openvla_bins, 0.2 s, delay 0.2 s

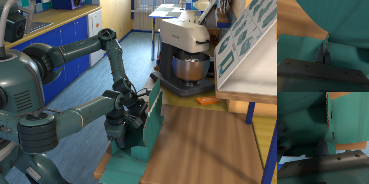R -61 193 1048, 11 80 59, -23 60 -77, 0. L 50 151 1184, 56 81 19, -29 40 -87, 2. Base. Camera 658, 1 -91 -42

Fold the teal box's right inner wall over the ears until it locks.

123 136 96 129 137 114 1 128 128 128 128 128 128 0 128 128 128
